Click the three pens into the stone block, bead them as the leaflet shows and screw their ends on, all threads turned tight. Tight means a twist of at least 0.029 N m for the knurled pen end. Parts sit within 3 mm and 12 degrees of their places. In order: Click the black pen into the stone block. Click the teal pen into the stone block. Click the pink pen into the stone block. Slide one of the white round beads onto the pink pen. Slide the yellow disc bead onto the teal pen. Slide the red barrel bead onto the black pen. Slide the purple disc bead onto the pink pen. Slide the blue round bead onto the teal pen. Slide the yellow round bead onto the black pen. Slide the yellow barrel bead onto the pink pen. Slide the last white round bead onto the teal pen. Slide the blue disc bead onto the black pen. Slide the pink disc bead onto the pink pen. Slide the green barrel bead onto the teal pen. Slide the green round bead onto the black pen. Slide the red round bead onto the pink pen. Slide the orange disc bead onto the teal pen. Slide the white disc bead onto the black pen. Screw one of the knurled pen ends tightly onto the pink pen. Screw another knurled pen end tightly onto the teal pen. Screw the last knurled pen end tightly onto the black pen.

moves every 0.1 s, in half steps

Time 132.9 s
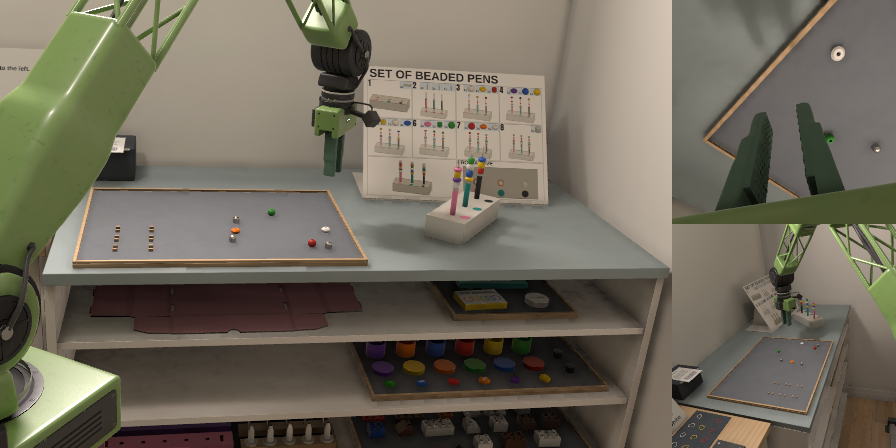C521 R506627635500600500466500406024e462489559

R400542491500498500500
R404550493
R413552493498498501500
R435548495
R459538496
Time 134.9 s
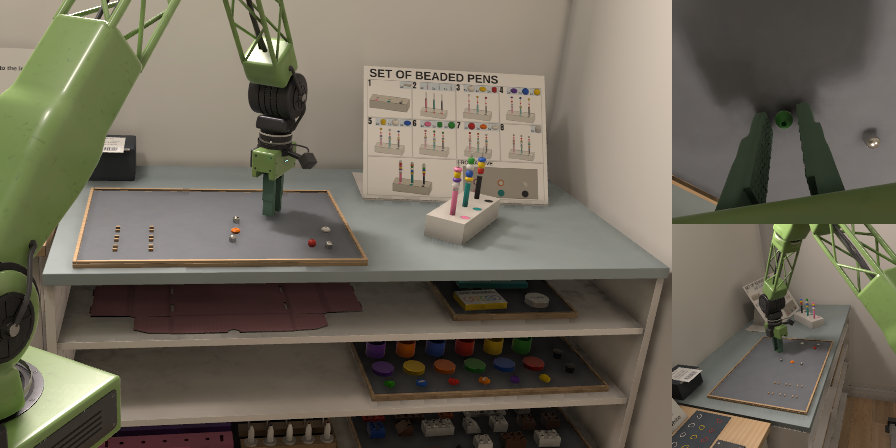C521 R480649633500600500467499406024e452493568

R500512500
hold
hold
R500500500502500499489
hold
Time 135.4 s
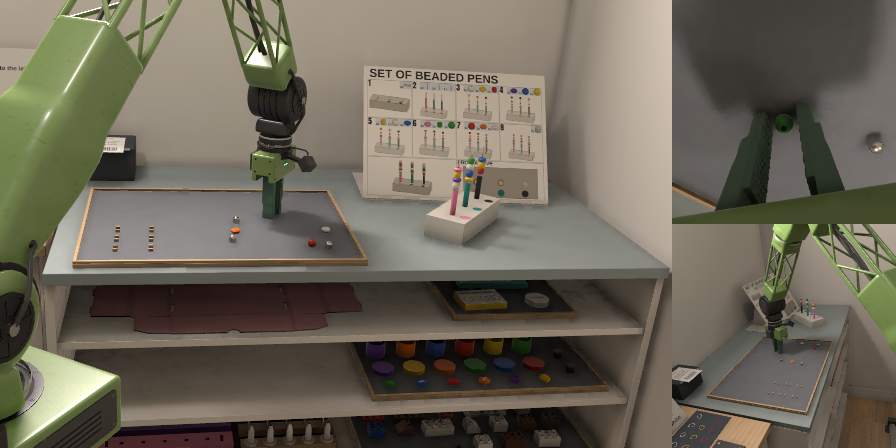C521 R480650633500600500467500406024e452494569

hold
hold
hold
hold
hold
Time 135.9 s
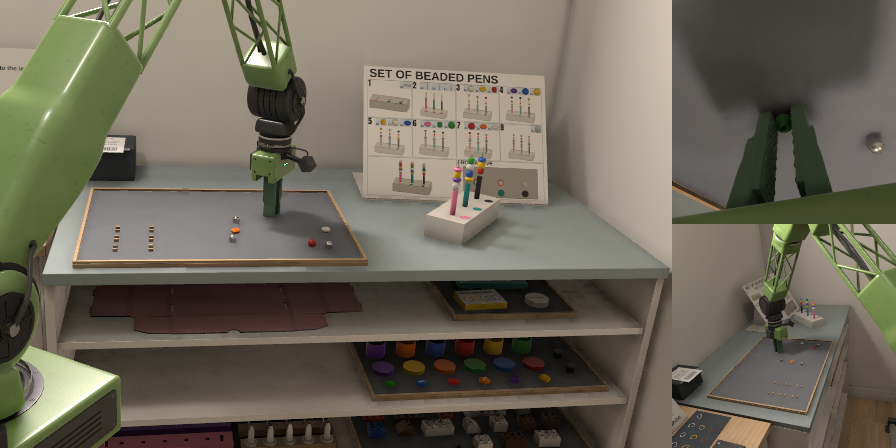C521 R480650633500600500467500406015e452494569

hold
R500496500
R500476500
R503454500
R517430504
R536418508
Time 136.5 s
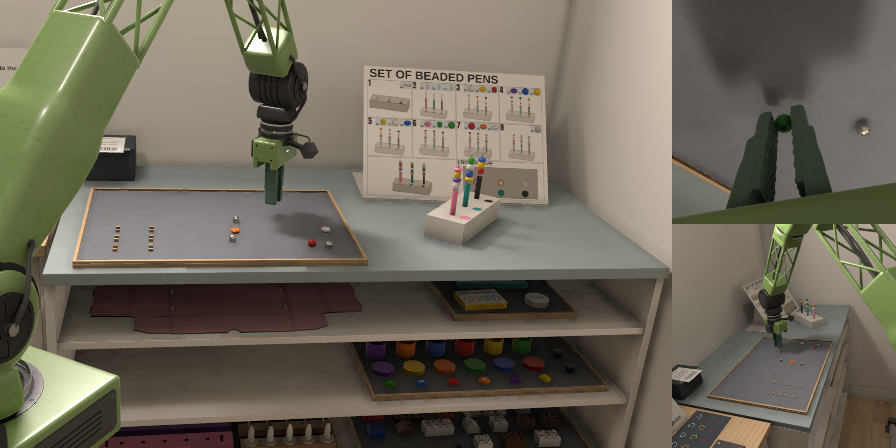C521 R482641633501600500467501406014e451490564

R563426512498502501500
R582446516
R596464520
R599466520
R600470522
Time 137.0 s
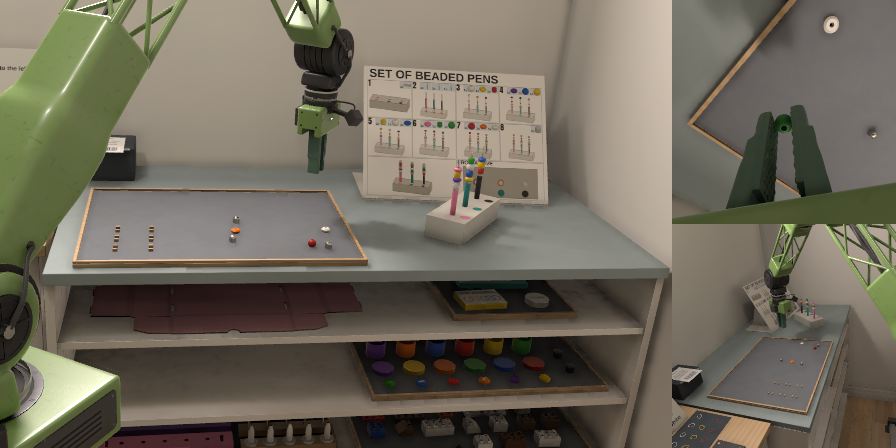C521 R503626638500600500466500406014e460489560

R600472522500502500500
R600470522
R602470520
R600470522
R600470522502502499500
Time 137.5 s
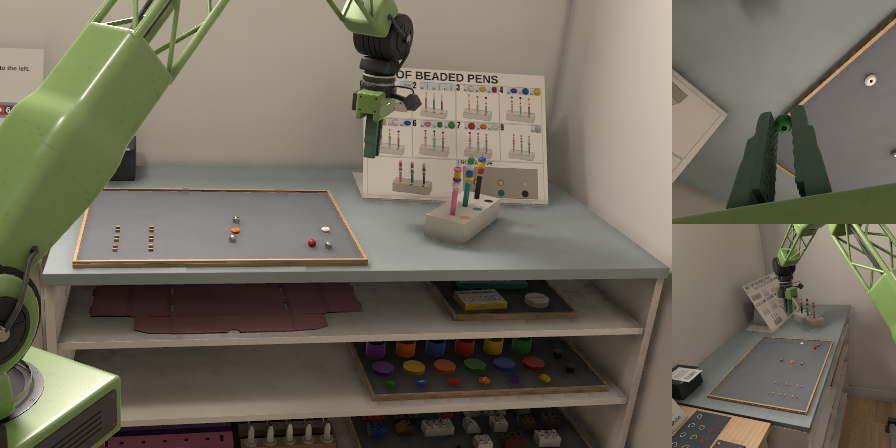C521 R530618643499600500466499406014e474497561

R600470522
R600470522
R599470520
R599472520500502500500
R602476520
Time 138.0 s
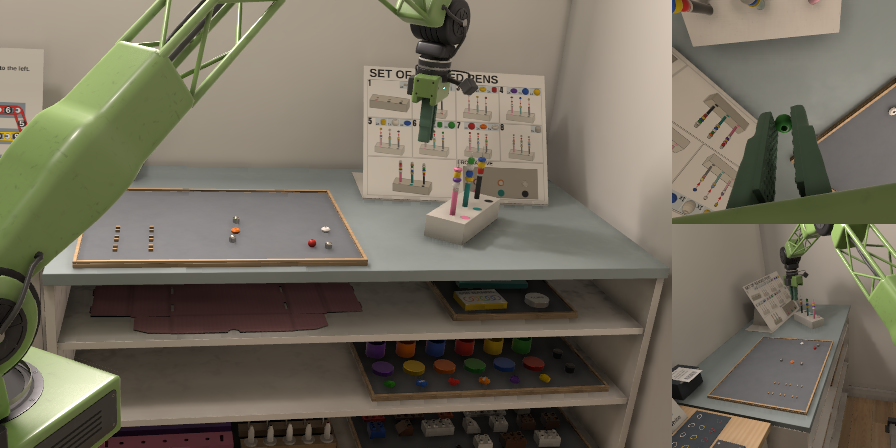C521 R557609649499600500464500407014e489510563

R603482522
R602494523
R596506520
R575514517
R553512512
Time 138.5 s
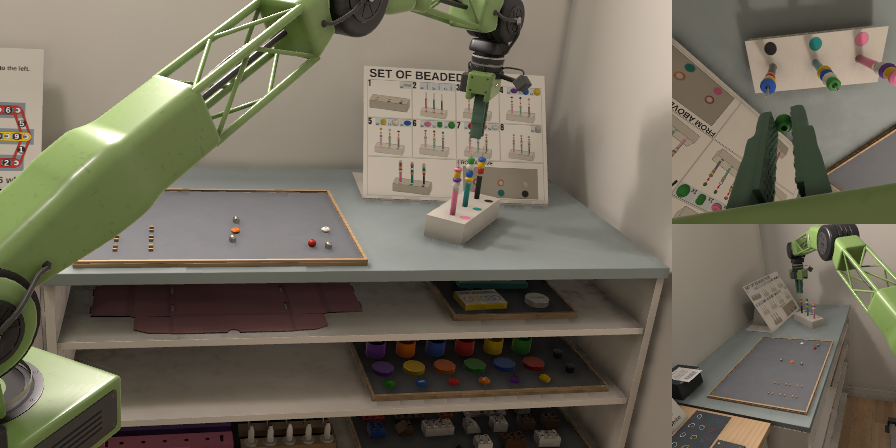C521 R582608654499600500464499407014e505533569

R525508508500500497500
hold
R500500500
hold
hold
